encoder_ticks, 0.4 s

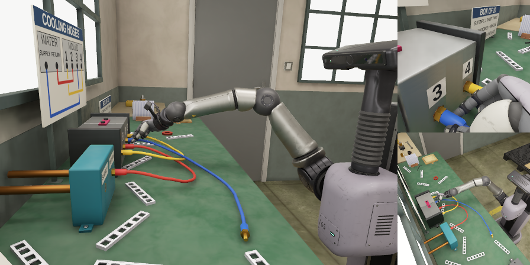R joints 150 18 -7 72 123 28 -67, 659 -390 928, 70 13 -70, 20 -98 1, 5, tips 11 26 104, 13 48 105, 5 38 53, -9 36 47. Torso joints 502. Base. Camera 565 587 1184, -14 -96 -23, -99 14 4
3752,2258,1970,2870,3445,2365,1285,5,11,26,104,13,48,105,5,38,53,-9,36,47,502,0,0,2048

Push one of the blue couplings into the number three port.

3771,2256,1960,2897,3437,2354,1297,0,17,59,86,20,16,85,5,38,53,-9,36,47,502,0,0,2048
